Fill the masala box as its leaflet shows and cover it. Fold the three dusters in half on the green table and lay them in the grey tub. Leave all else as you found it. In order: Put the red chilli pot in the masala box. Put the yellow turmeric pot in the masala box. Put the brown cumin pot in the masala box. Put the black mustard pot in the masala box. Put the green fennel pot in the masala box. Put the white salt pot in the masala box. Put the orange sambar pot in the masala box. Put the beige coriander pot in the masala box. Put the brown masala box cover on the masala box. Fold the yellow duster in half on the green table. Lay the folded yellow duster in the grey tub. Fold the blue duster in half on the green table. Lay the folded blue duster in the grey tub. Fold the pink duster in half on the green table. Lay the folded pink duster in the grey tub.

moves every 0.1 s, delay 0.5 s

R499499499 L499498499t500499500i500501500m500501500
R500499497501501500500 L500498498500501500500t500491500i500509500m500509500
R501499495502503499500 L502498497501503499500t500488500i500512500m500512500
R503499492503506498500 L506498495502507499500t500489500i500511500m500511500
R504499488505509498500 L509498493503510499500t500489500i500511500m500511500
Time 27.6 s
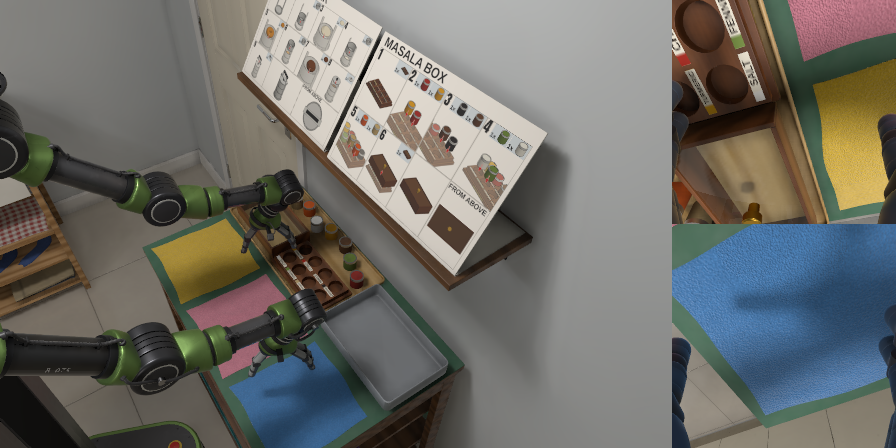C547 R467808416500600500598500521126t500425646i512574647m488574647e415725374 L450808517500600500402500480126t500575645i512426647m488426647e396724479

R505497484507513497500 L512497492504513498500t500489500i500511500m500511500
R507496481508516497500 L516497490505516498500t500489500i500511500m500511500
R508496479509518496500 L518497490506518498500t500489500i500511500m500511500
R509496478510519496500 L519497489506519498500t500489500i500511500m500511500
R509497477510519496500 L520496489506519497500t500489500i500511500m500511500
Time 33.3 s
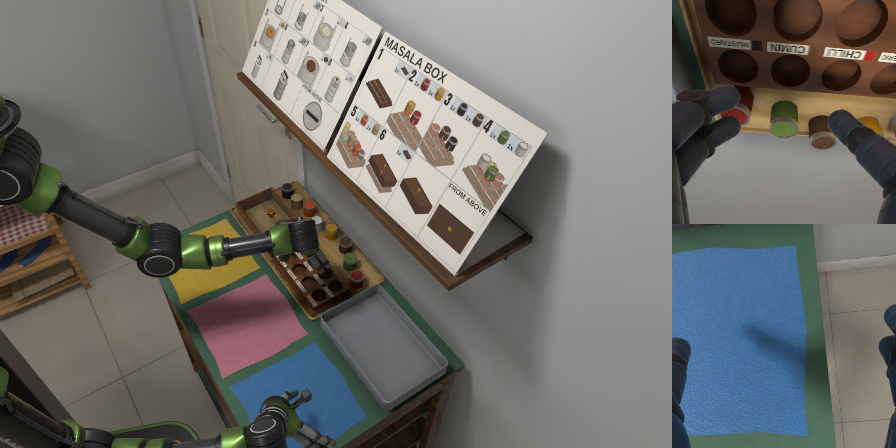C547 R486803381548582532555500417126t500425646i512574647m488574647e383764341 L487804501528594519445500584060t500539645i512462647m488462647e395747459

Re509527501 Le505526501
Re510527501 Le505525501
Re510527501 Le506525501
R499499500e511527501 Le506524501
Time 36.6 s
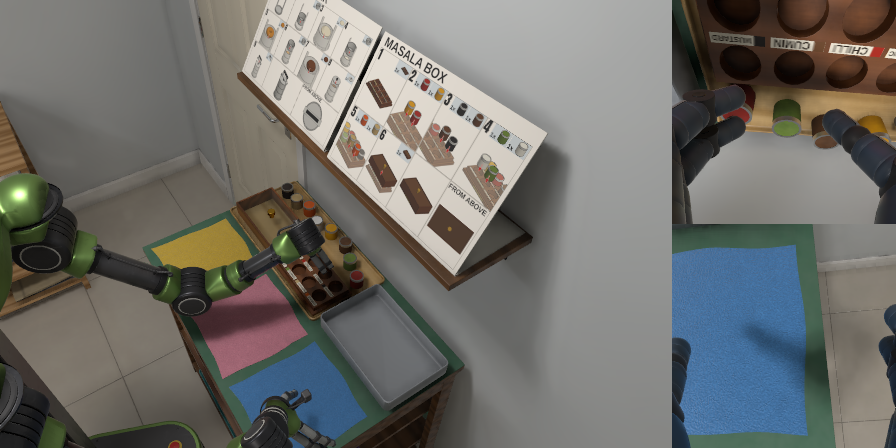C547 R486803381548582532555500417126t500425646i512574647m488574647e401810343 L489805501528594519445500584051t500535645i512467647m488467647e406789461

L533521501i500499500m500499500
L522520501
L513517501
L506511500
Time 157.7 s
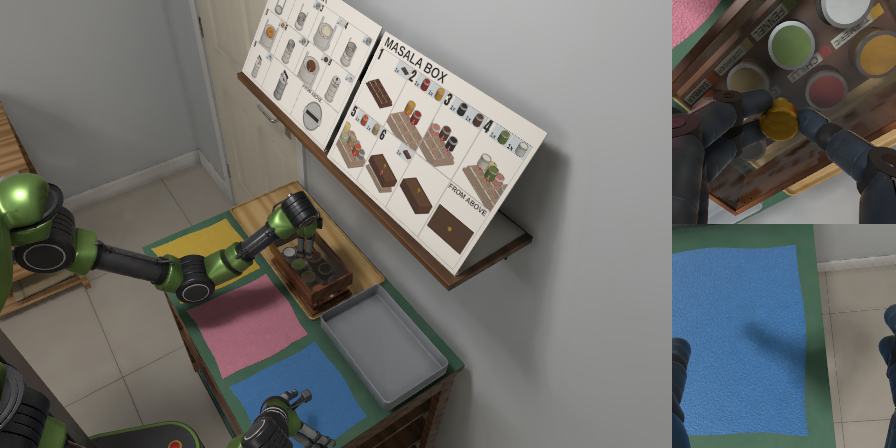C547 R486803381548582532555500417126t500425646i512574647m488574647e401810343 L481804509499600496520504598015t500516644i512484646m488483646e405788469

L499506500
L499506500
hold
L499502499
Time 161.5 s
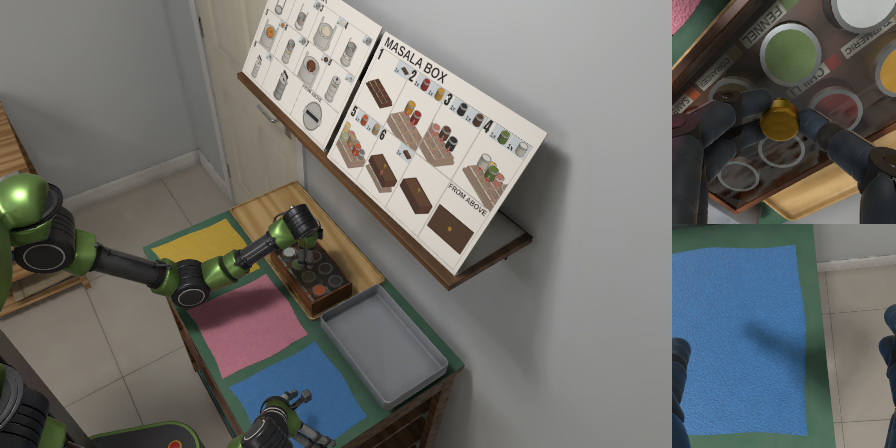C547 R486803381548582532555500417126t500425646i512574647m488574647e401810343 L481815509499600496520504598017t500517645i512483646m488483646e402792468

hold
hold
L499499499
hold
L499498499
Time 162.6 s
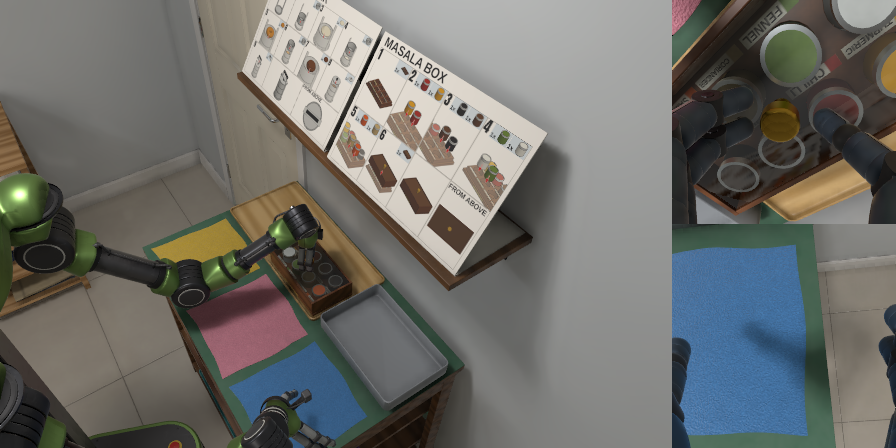C547 R486803381548582532555500417126t500425646i512574647m488574647e401810343 L481815509499600496520504598040t500529645i512472646m488472646e402792468

L499473499
L499473499
L499476500
L499481500
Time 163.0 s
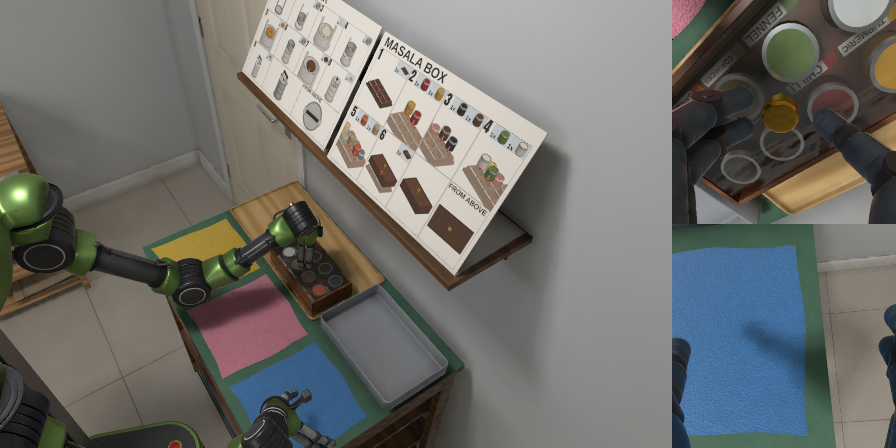C547 R486803381548582532555500417126t500425646i512574647m488574647e401810343 L481812509499600496520504598040t500529645i512472646m488472646e402791469

L499488500
hold
hold
hold
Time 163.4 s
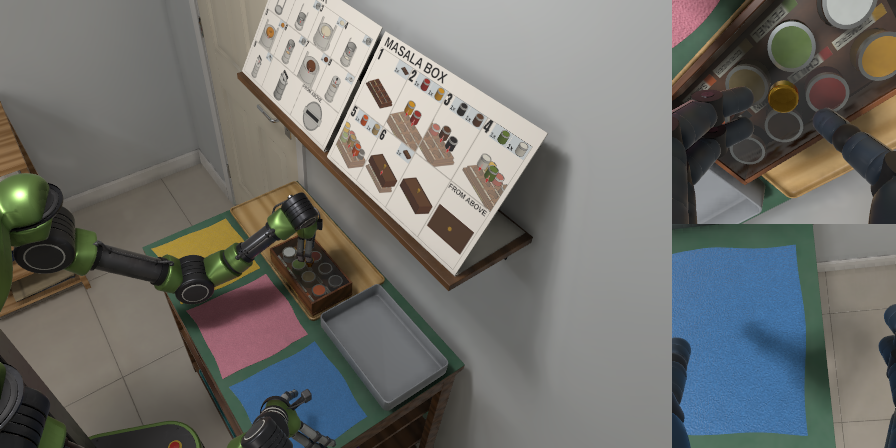C547 R486803381548582532555500417126t500425646i512574647m488574647e401810343 L481804509499600496520504598040t500529645i512472646m488472646e405789469

Rt500501500i500499500m500499500 Lt500501500i500499500m500499500
R501499501500499497500t500509500i500491500m500491500 Lt500503500i500497500m500497500
R503498502499497495500t500512500i500488500m500488500
R506497503498495491500t500511500i500489500m500489500 L499499499
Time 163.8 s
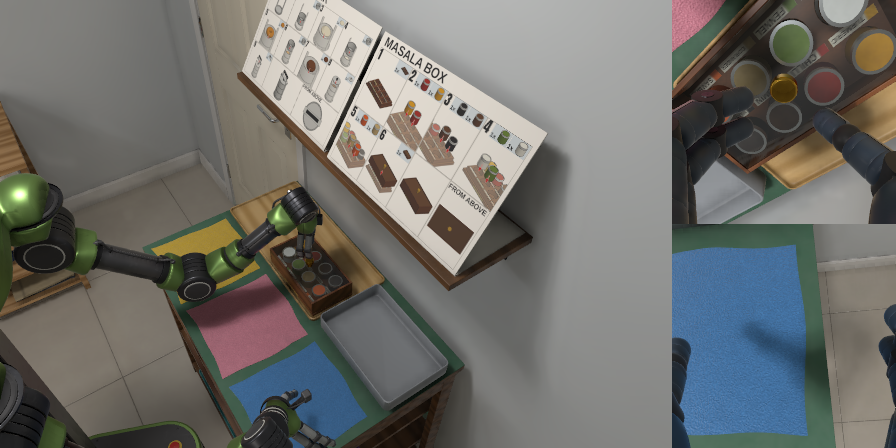C547 R486803381548582532555500417126t500425646i512574647m488574647e401810343 L481800509499600496520504598040t500529645i512472646m488472646e406787470

R509495505497493488500t500510499i500490499m500490499
R512493507496491484500t500511500i500489500m500489500 L498499497500501500500t500501500
R514492509495489481500t500511500i500489500m500489500 L498499496500502500500
R515491510494487480500t500512500i500488500m500488500 L498500495
R515490510494486479500t500511500i500489500m500489500 L498499494500503500500
R513490511494486479500t500511500i500489500m500489500 L498499493500503500500
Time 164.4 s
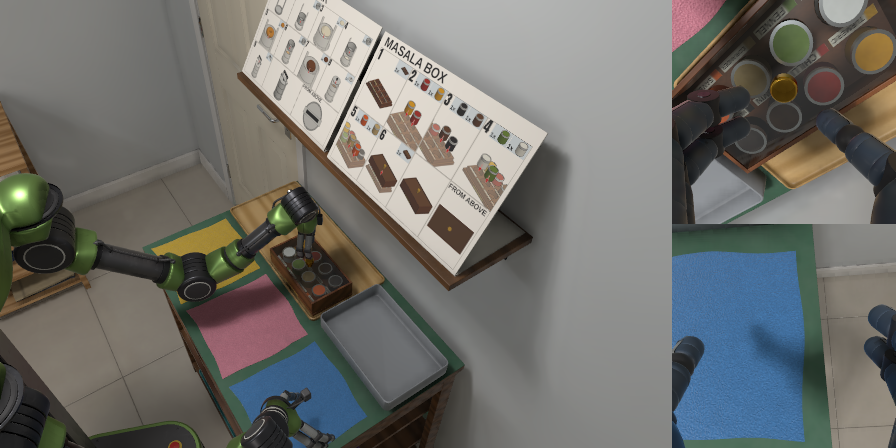C547 R487803381550580532557497418109t500436646i512562647m488562647e401810343 L481800509499600496520504598045t500531645i512469646m488469646e406787470

R512489512494486479500t500511500i500488500m500488500 L497499492500504500500
R510489512493486479500t500512500i500488500m500488500 L497500490500504500500
R509489512493486479500t500504499i500497499m500497499 L497500489500505500500
R508490513492485479500t500514497i500489498m500489498 L497499488500505500500
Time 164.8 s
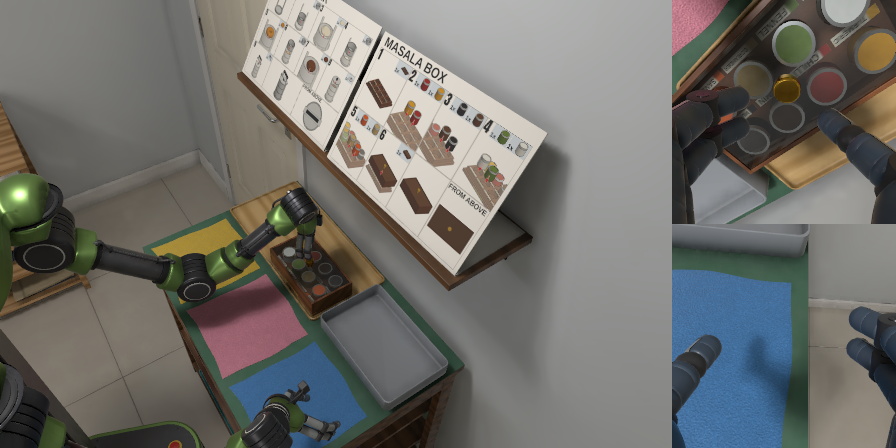C547 R492801384561572535564482425083t500449646i512549647m488549647e401810344 L480800508499600496522504598046t500532645i512469646m488469646e406787470

R507490514492485480500t500503500i500497500m500497500 L497499488500505499500
R505490514492485480500t500512498i500491499m500491499 L496499487500506499500
R504490514492485481500t500497501i500502501m500502501 L496499487500506500500
R503491514491485481500 L496499486500507500500
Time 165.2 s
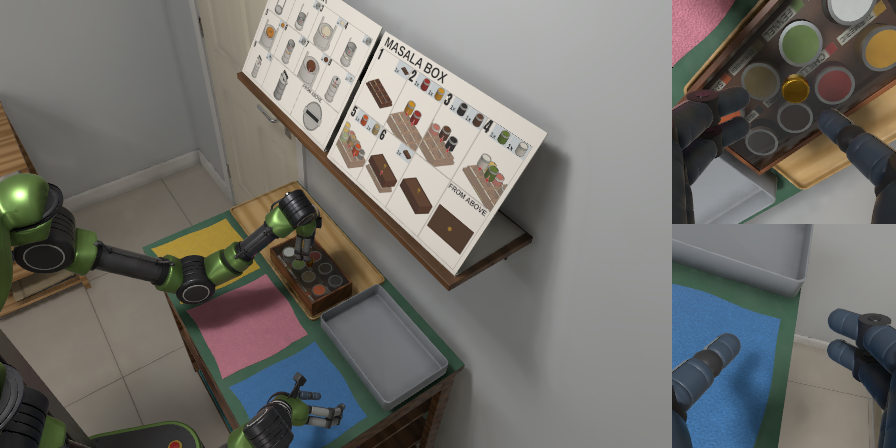C547 R496798388570559541568463437056t500463646i512536647m488536647e401810345 L480800506499600496525504597046t500532645i512469646m488469646e406788469

R502492514491484481500 L496499485500507500500
R501492515491484481500 L496500484501507500500
R499493515491484482500 L496500483501507500500
R498493515490484482500 L496500483500507500500
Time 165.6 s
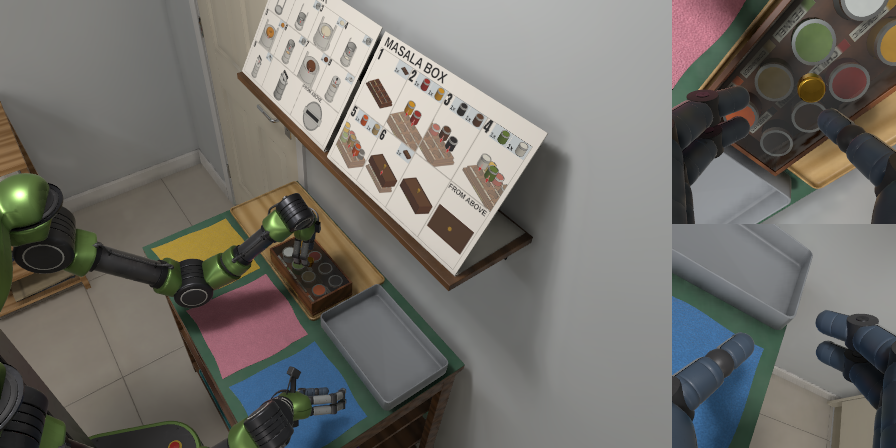C547 R499794392574547548567443452040t500471645i512529646m488529646e401810346 L479800502499600496531504595046t500532645i512469646m488469646e404790467

R497494514490484482500 L496500482500508500500
R496495515489484482500 L496500482500508499500
R495496514489484483500 L495500482500509499500
R494497514489484483500 L495500482500509499500
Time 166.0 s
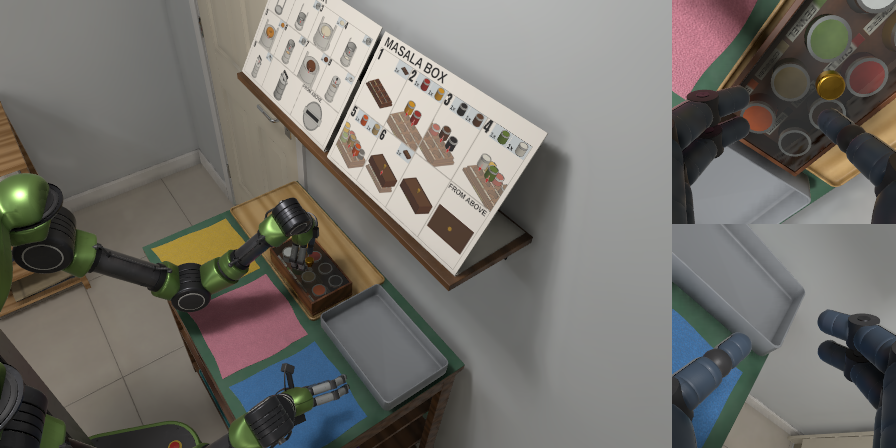C547 R500791397574536557560426469045t500469645i512531647m488531647e401810347 L479800498499600497538504593046t500532645i512469646m488469646e403792465

R493498514489483484500 L495500481500509500500
R492499514489483484500 L496500481500509500500
R492500513489483484500 L496501481500508500500
R491501513488483484500 L495502481500508500500
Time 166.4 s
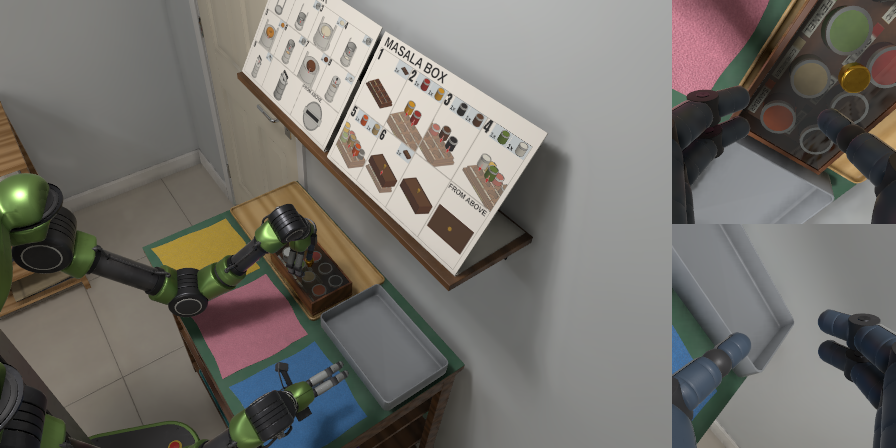C547 R500790402570529566548413487045t500468645i512531647m488531647e401810348 L478800492498600497545503589046t500532645i512469646m488469646e402794462

R491502512488483484500 L495502480500509500500
R490503511488483485500 L495502480500509500500
R489503511487482485500 L495502480500509499500
R489505510487482485500 L495502480500509499500
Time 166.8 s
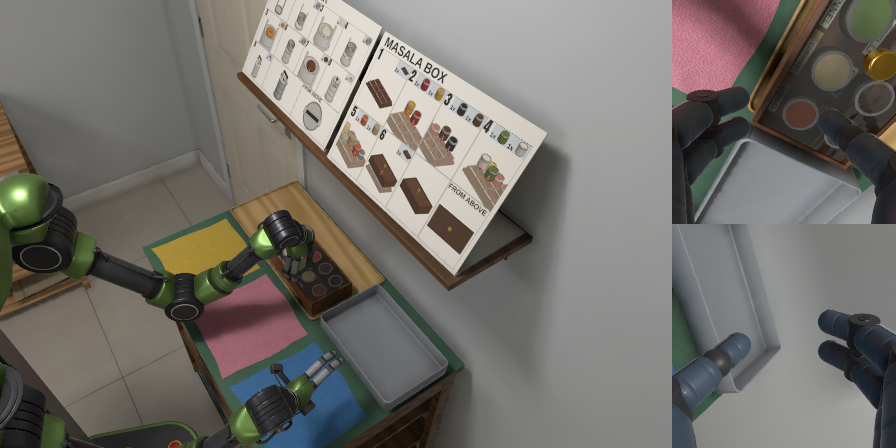C547 R498789407562525575532405505045t500468645i512531647m488531647e401809349 L477801486499600497553503584046t500532645i512469646m488469646e400796459

R489505509487483486500 L495503480500509499500
R489507508487483486500 L496503481500509500500
R489507507487483486500 L495504481500509500500
R488509507486482486500 L495504480500509500500
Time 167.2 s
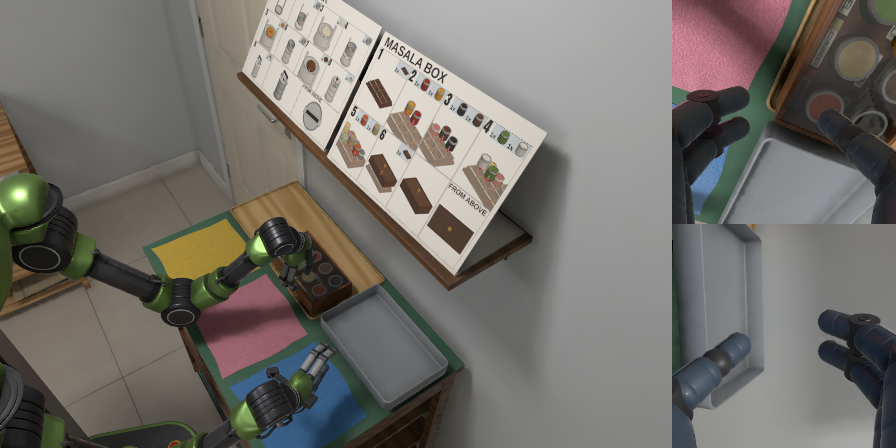C547 R495790411552525582513403521045t500468645i512531647m488531647e401809350 L475801480498600498561503579046t500532645i512469646m488469646e398798457

R488509506486482487500 L495504480500509500500
R488510504485482488500 L496504481500509500500
R489510503485482488500 L496504481501509500500
R489511502485482488500 L495505482501508499500
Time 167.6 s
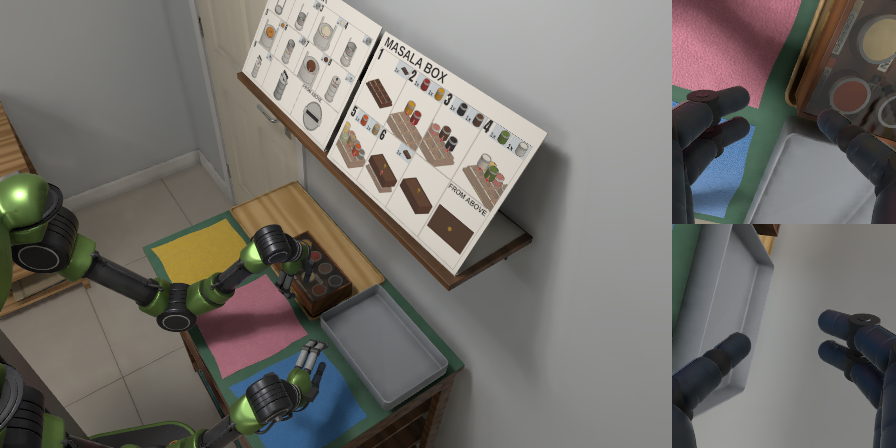C547 R491791414540530587492407535045t500468645i512531647m488531647e401809351 L474802474499600498569502573046t500532645i512469646m488469646e395800454

R489512501485482488500 L495505482500508499500
R490512500485482488500 L495505482500508499500
R490512499485482489500 L496506483500508500500
R491512497485483489500 L496506483500508500500
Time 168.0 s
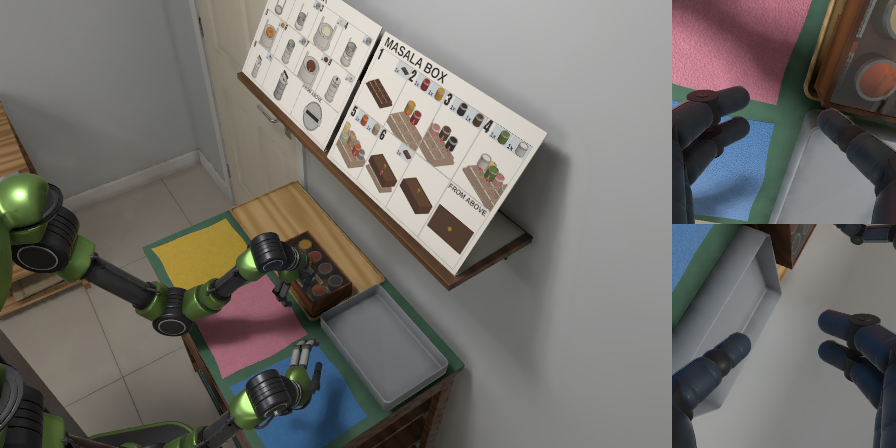C547 R488795416527538588471415545046t500468645i512531647m488531647e401809352 L473804468499600498575502566046t500532645i512469646m488469646e393801452

R491512496485483489500 L496506484500507500500
R491513495484483490500 L496506484500507500500
R492512494484482490500 L496506485500507500500
R492512493483482490500 L496506485500507500500
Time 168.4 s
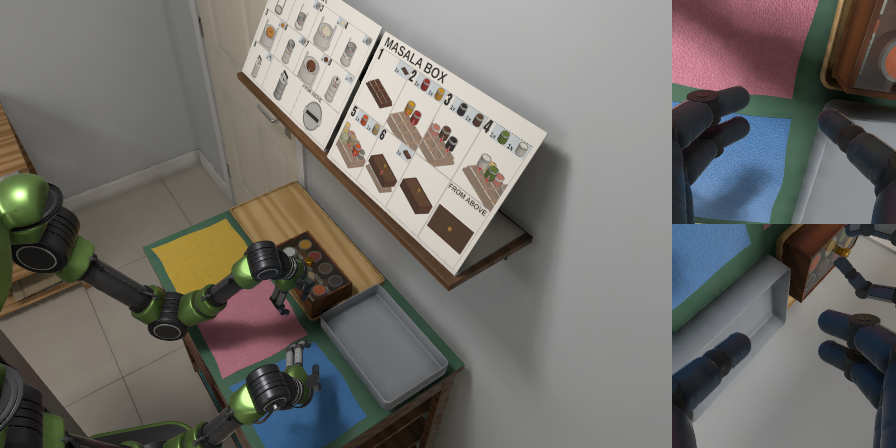C547 R484799416516549586452428550046t500468645i512531647m488531647e401809354 L472806463499600499581501559046t500532645i512469646m488469646e391803450

R493512491483482490500 L496506486500506499500
R494512490483482491500 L497506486500506499500
R494511489483482491500 L497506487500506499500
R496510489483483491500 L497506488500506500500
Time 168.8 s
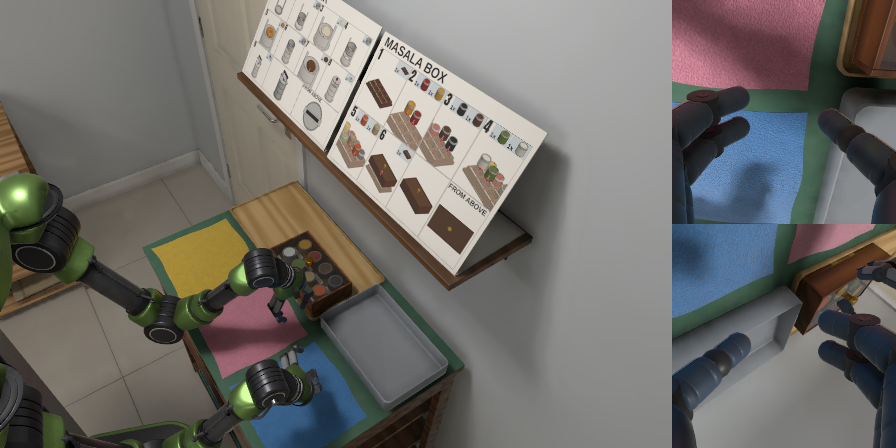C547 R482803415507561579434443550046t500468645i512531647m488531647e400809355 L471808458499600499585501552046t500532645i512469646m488469646e388805448

R496510488483483492500 L497506489500505500500
R497509487482483492500 L497506490500505500500
R497508486482483492500 L497505490500504500500
R498507485482483492500 L497505491500504500500
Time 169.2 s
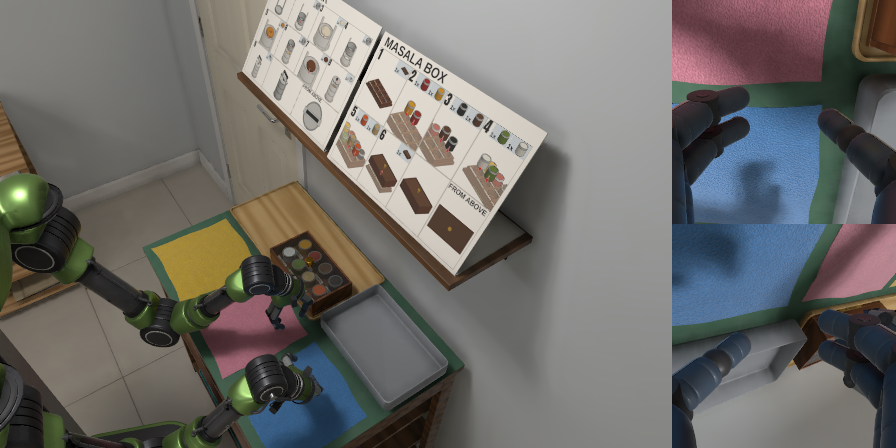C547 R479807412500574567420460544046t500468645i512531647m488531647e400809356 L470810453500600500589501546046t500532645i512469646m488469646e386806447

R499506484482483493500 L497504492500504500500
R500506484481483493500 L498504493
R501504484481483494500 L498503494500503500500
R501503483481483494500 L498503495
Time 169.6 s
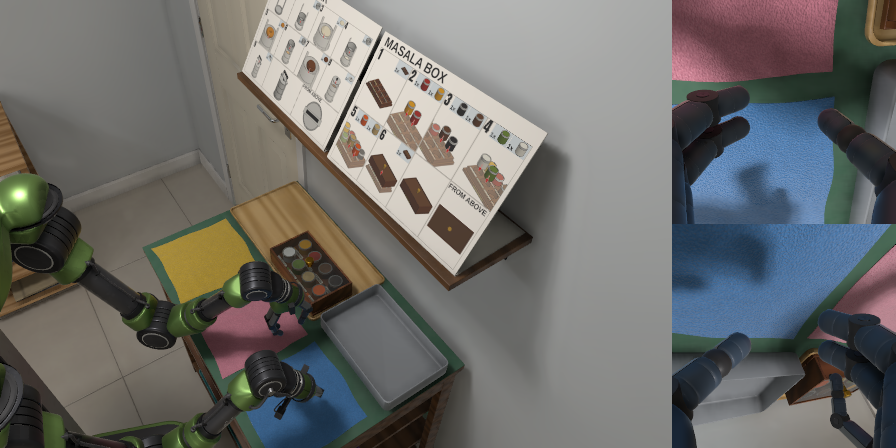C547 R478811408496585552409475534046t500468645i512531647m488531647e400809357 L470812450500600500591500540046t500532645i512469646m488469646e384807446

R502502483481483494500 L498502496500502500500
R502501484483485495500 L498501497
R502500486485487495500
R502499489488490497500 L499500498
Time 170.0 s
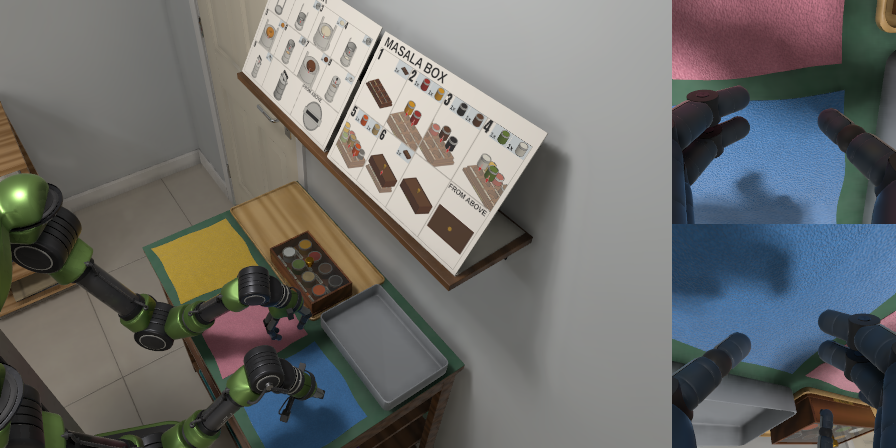C547 R478814403495594533403488520046t500468645i512531647m488531647e400809358 L469814447500600500593500537046t500532645i512469646m488469646e383808445

R501499492491492497500
R500499495494495498500
hold
hold
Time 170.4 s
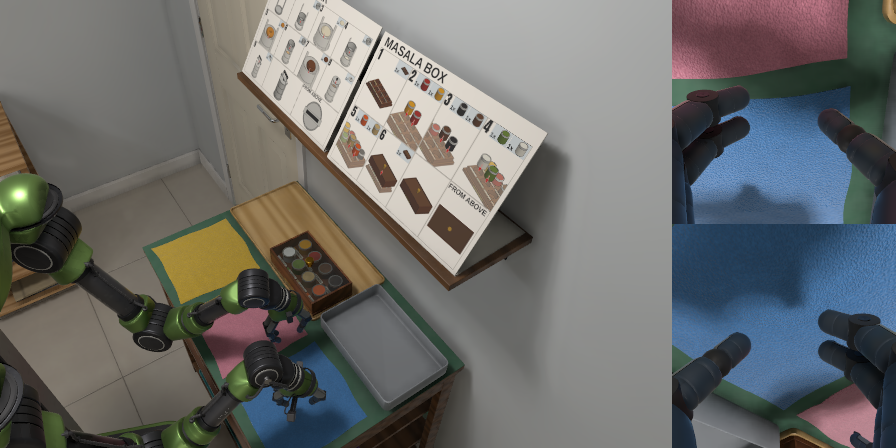C547 R479815398497599513400497504046t500468645i512531647m488531647e400808359 L469815446499600500594501535046t500532645i512469646m488469646e382808445

hold
hold
B500500504
B500500516
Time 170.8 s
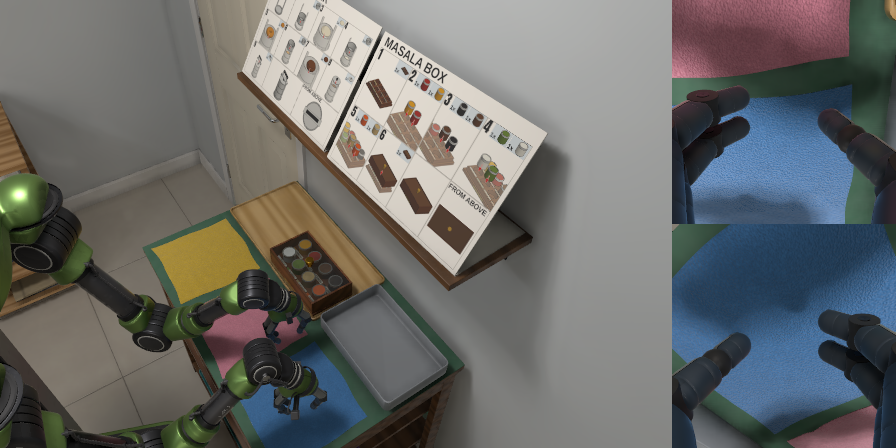C547 R480815394500600501400500494046t500468645i512531647m488531647e399808359 L469815445499600500594501534046t500532645i512469646m488469646e382808444

B500500532
B500500548
B500500560
B500500568
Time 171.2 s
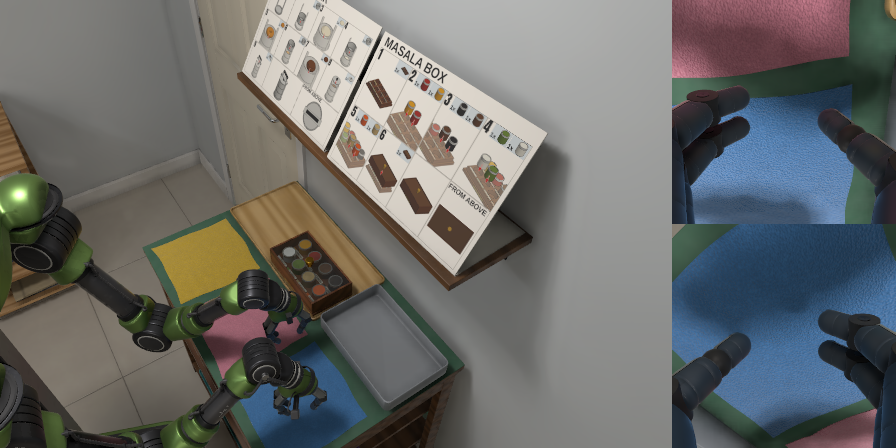C547 R480815394500600500400500493046t500468645i512531647m488531647e399808359 L469815445499600500594501534046t500532645i512469646m488469646e382808444

B500500570
B500500567
B500500559
R500499499 B500500547
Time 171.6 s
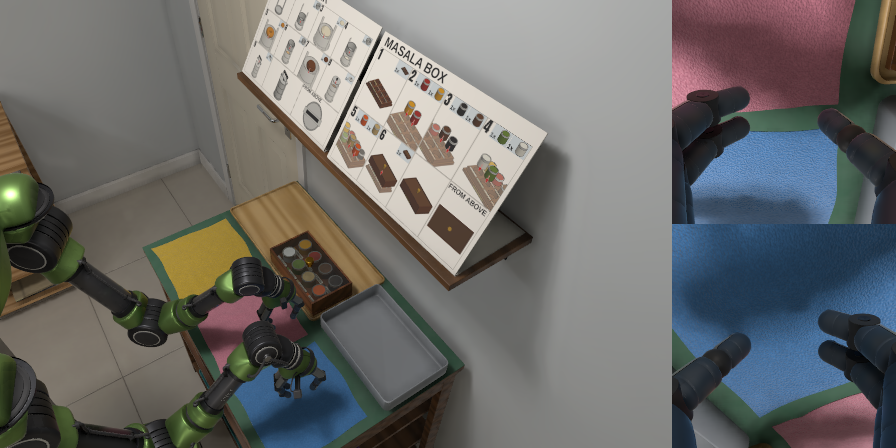C547 R479815409500600500402500483046t500468645i512531647m488531647e402808365 L462815459499600500590501544046t500532645i512469646m488469646e377808448

B500500531
B500501514
B500506503
B501516499
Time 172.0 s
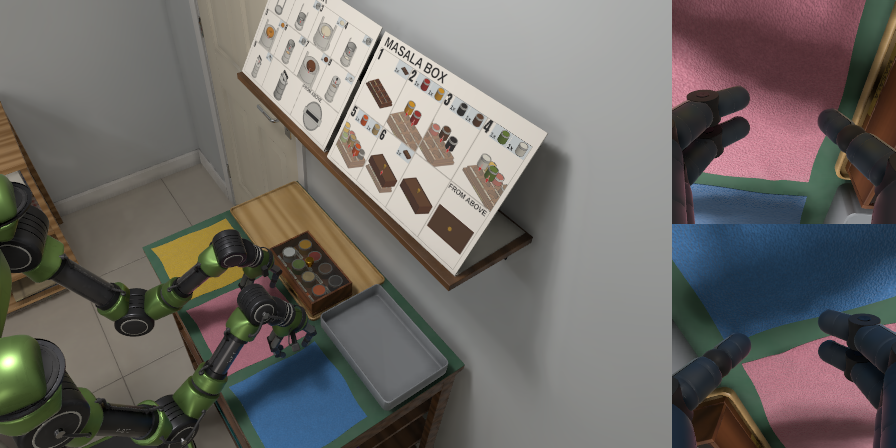C547 R472815438500600500407500464046t500468645i512531647m488531647e405808379 L446815484500600500579501561046t500532645i512469646m488469646e365808456

B502527499
B504539500
B504549500
B505557500
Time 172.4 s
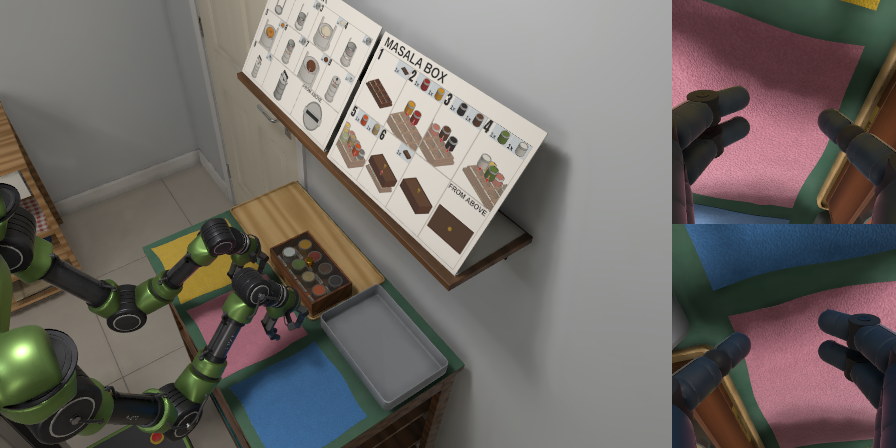C547 R468815449500600500410500457046t500468645i512531647m488531647e406808387 L438815492500600500574501567046t500532645i512469646m488469646e358808459

B505562500
B505566501
B505568501
B505568500
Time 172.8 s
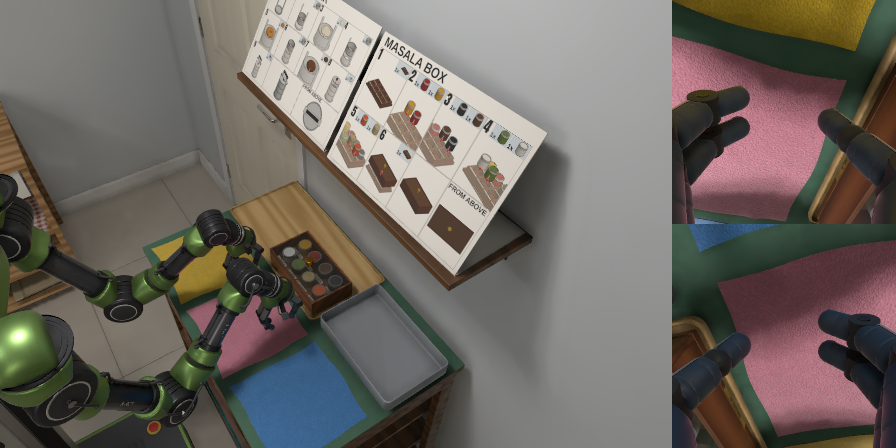C547 R462815459500600501410500457046t500468645i512531647m488531647e401808396 L433815503499600500575500567046t500532645i512469646m488469646e353808468

B506566500
B505561500
B504555501
B503546501
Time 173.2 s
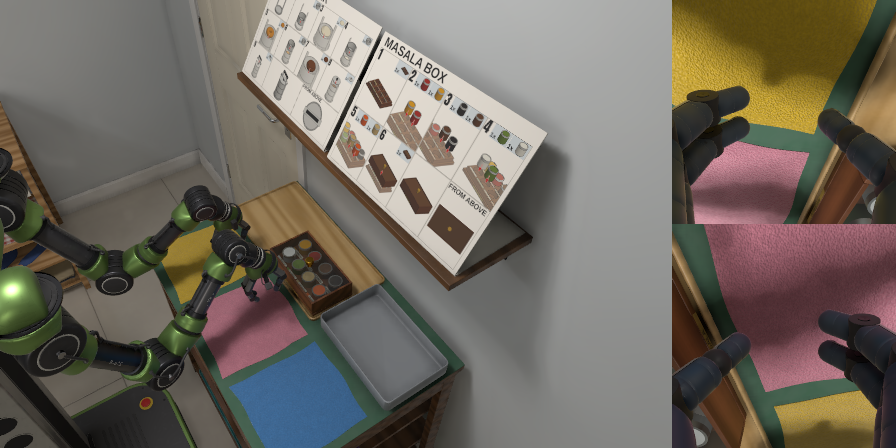C547 R449815483500600500410500457046t500468645i512531647m488531647e388808418 L420815526499600500574501567046t500532645i512469646m488469646e341808490

B503537500
B502525500
B501514500
hold
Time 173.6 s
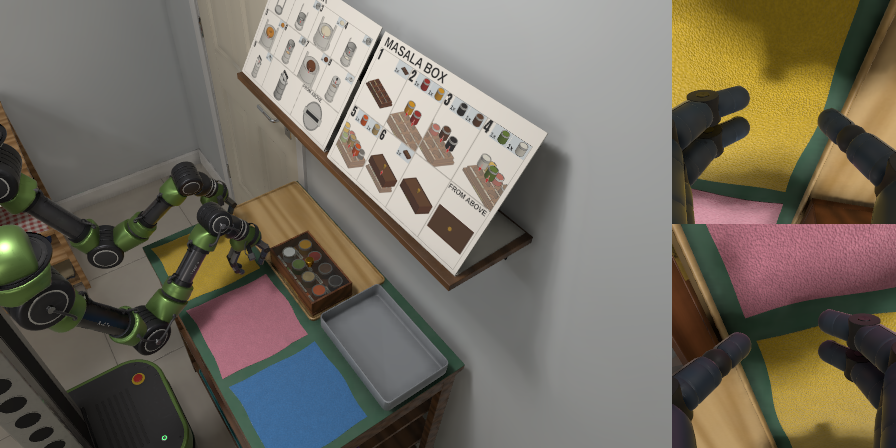C547 R435815507500600500410500457046t500468645i512531647m488531647e375808442 L406815550500600499574501567046t500532645i512469646m488469646e327808515

hold
hold
hold
hold
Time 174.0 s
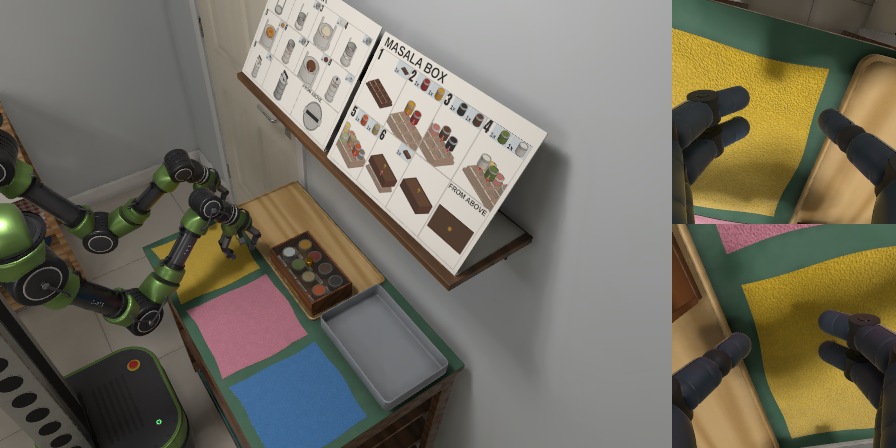C547 R428815519501600500410500457046t500468645i512531647m488531647e367808456 L399815563500600499574501567046t500532645i512469646m488469646e319808529

R499504500 L499504500
R499509499 L500510499
R499518498 L500518498
R498524498 L501523498
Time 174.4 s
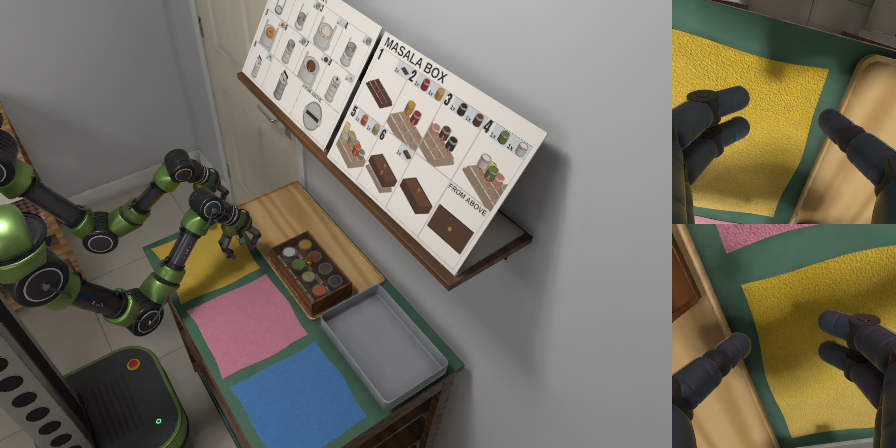C547 R429815519500600500410500457046t500468645i512531647m488531647e367808457 L400815562499600500574501567046t500532645i512469646m488469646e319808530

R498528498 L500528498500501500500
R498528498 L501529498
R499526498500501500500 L500527498500501499500
R499524498 L500524498
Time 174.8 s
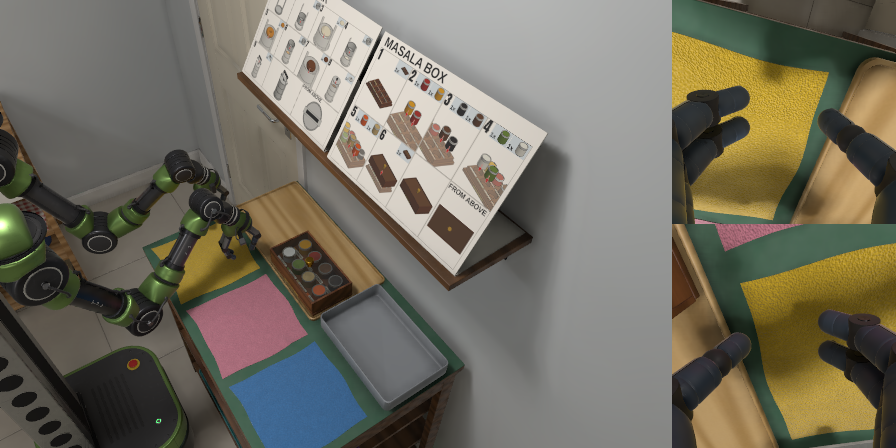C547 R428816519500600500410500457046t500468645i512531647m488531647e366809457 L399816563499600500574501567046t500532645i512469646m488469646e318808529

R499518498 L500519498
R499514498 L500513498
R499508499 L500508499
R499504499
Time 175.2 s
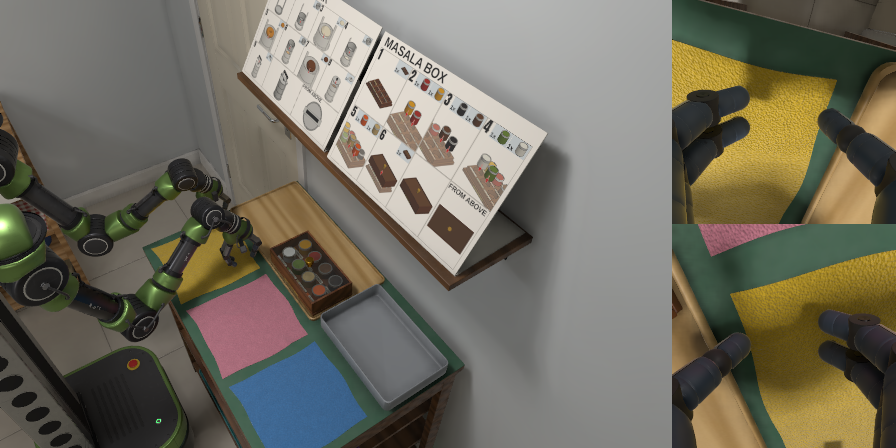C547 R428825519500600500410500457046t500468645i512531647m488531647e364810454 L400825562499600500575501566046t500532645i512469646m488469646e315810528

hold
L499500499
R499499500
hold
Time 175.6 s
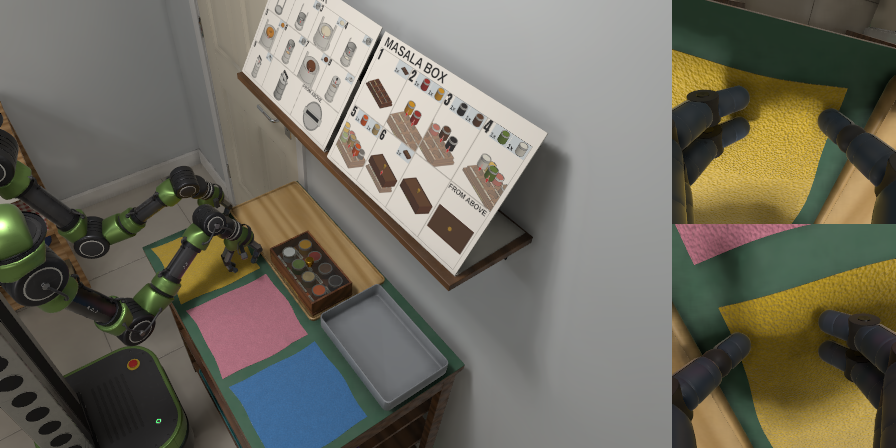C547 R428831518500600500410500457046t500468645i512531647m488531647e362812451 L400831562500600500575500566046t500532645i512469646m488469646e312811527

hold
R499500500 L499500500
R499502499 L499501500
R499503499 L499502500
R499504499
R500504500
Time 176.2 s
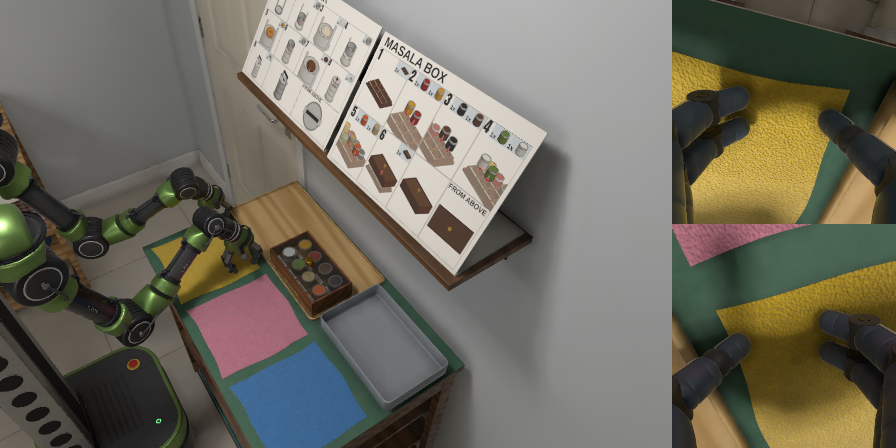C547 R428832518500600500410500457046t500468645i512531647m488531647e361812451 L400832562500600500575500566046t500532645i512469646m488469646e312812527

L500501499
L500502500
hold
hold
R499503499t500499501i500499500m500499500 Li500500501
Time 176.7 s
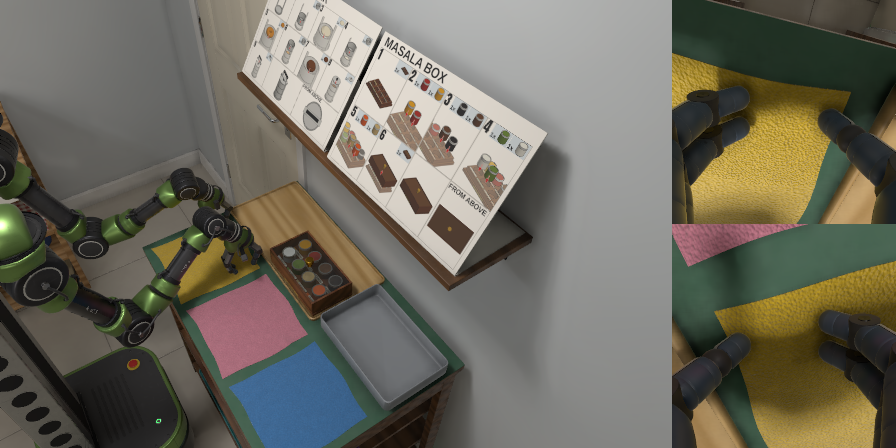C547 R428832518500600500410500457046t500468645i512531647m488531647e361812450 L400832562500600500575500566046t500532645i512469646m488469646e311812527

hold
Rt500498501
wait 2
Rt500505500i500495500m500495500 Lt500495500i500505500m500505500
hold
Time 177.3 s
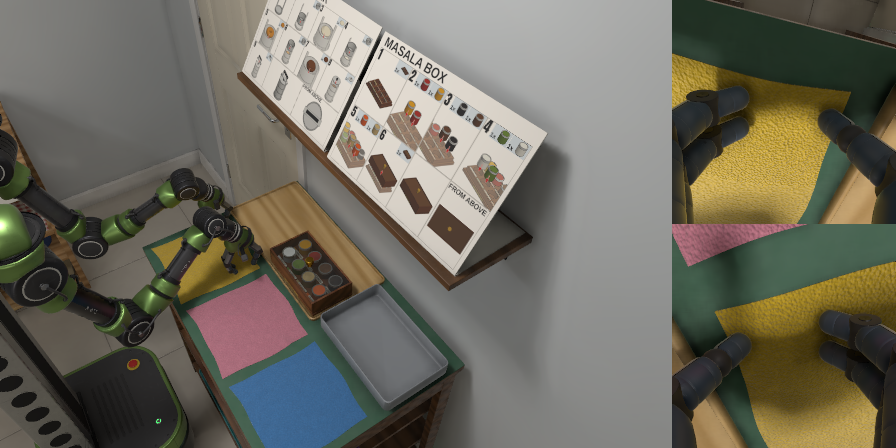C547 R428832518500600500410500457046t500469645i512531646m488531646e361812451 L400832562500600500575500566046t500532645i512469646m488469646e311812527

R500502500
Rt500501500i500495500m500495500 Lt500495500i500501500m500505500
Ri500495500m500495500 Lt500495500
R499503499i500495500m500495500 L499502499t500495500m500504500
Ri500495500m500495500 Lt500495500i500501500m500504500
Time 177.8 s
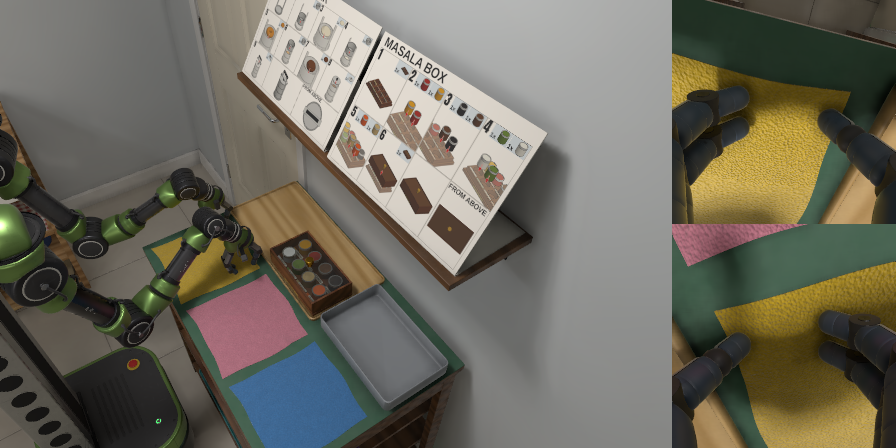C547 R428832518500600500410501457045t500469646i512531646m488531646e361812450 L400832562500600500575500566045t500532645i512469647m488469646e312812527

Ri500494500m500495500 Lt500495500m500504500
R499502499m500494500 Lt500494500m500504500
Ri500499500 Lt500499500m500504501
Rm500493499 Lm500504500
